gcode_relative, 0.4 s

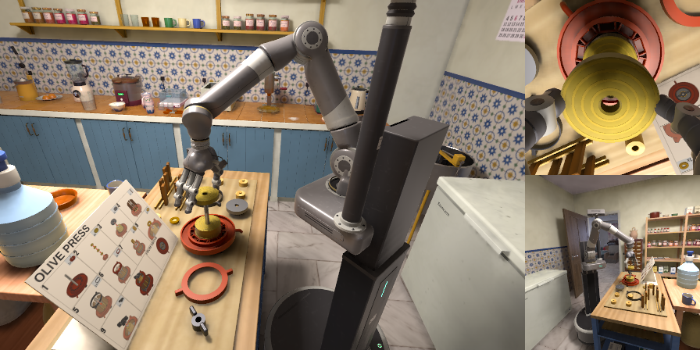R 377 384 233, -1 1 -100, -27 96 1, 83, tips 0 -57 176, 30 101 174, 0 50 178, -30 95 176. Base. Camera -356 738 758, 66 -56 -49, -63 -77 3

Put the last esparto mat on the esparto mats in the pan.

G91 G1 X-0.4 Y-1.0 Z-19.1 A0.4 B-0.5 C-0.1 S68.3
